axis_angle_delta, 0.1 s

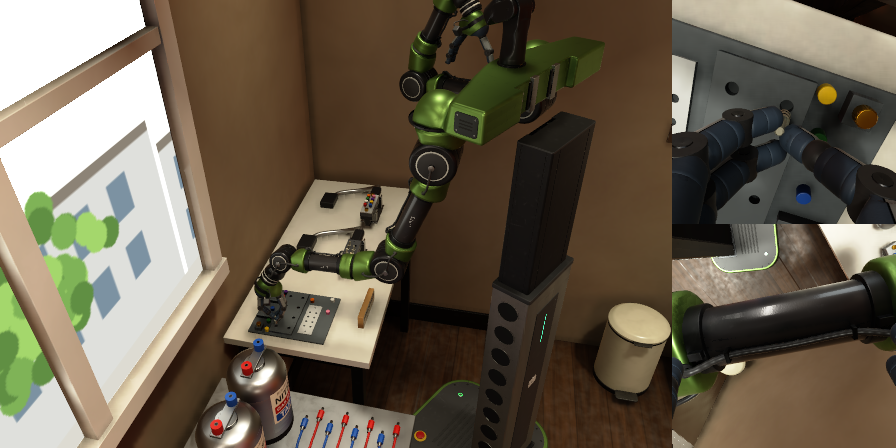R 276 -196 1626, 0 0 -100, 100 0 0, 126, tips 0 -75 146, 12 74 147, -12 74 147. L 524 468 909, -9 -1 -100, 74 67 -7, 0, tips 0 6 145, 12 -9 147, -12 -5 145. Base. Camera -663 1274 2261, 60 -56 -58, -71 -70 -5

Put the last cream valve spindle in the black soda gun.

right position: 0.0 0.0 0.0; rotation: 0.63 -0.69 -0.36 0.1
left position: 0.2 -3.2 3.2; rotation: -0.02 0.02 -1.00 3.0; gripper: 0.0; thumb: 0.0 -0.5 -0.2; index: 0.0 0.6 -0.2; middle: 0.0 0.2 -0.1
base: 0.0 0.0 0.0
